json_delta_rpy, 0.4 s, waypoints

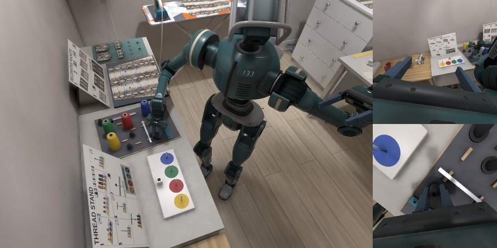R 354 -266 38, 23 9 -97, 40 -92 1, 25. L 172 386 550, 78 -54 -33, -63 -68 -38, 110. Base. Camera 830 314 1080, -48 -38 -79, -63 77 1

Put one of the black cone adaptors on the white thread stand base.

{"right": {"position": {"x": 61.0, "y": 58.8, "z": 59.6}, "rotation": {"roll": -0.1, "pitch": 0.3, "yaw": 4.1}, "grip": 0.00}, "left": {"position": {"x": 0.1, "y": 0.1, "z": -0.1}}, "base": {"forward": -0.1, "left": 0.0, "turn_left": 0.0}}
